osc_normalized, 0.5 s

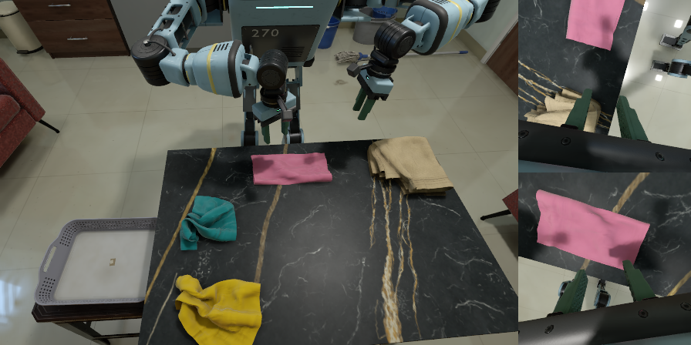R 492 -47 887, 7 9 -99, 49 -87 -5, 52. L 444 208 922, 12 -13 -98, -99 -1 -12, 37. Base. Camera 1043 -139 1471, -58 5 -81, 7 100 1

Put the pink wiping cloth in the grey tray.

[0.109, 0.200, -0.198, -0.042, 0.090, -0.471, 0.05, 0.000, 0.000, 0.000, 0.000, 0.000, 0.000, 0.33, 0.000, 0.000, 0.000]
